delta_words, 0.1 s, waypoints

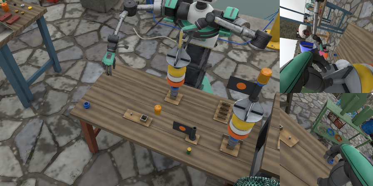R -217 1272 1310, 0 100 0, -36 0 -93, 54, tips 15 12 125, 24 81 125, 6 82 126, -10 40 66, -22 39 59. L 250 1039 1306, -29 83 -47, 88 4 -47, 20, tips 15 -29 125, 24 -65 125, 6 -65 125, -10 -41 64, -22 -39 57. Base. Camera 1523, -1 76 65, 100 2 0

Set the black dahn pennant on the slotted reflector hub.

R right 0 open 1t500500500i500500500m500500500r500499499l501500499 L right 63 up 50 near 34 tipaway 8 ccw 13 tipright 3 open 23t500511500i500489500m500489500r500500502l501500501 B500500500
